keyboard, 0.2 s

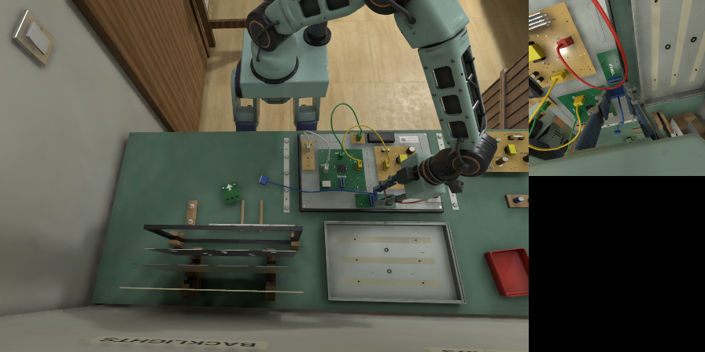R 293 780 238, -29 96 1, -2 1 -100, 29. Base. Camera 880, -5 93 36, 100 5 0

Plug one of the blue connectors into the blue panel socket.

> d4 f10 w1 k1 j6 x9
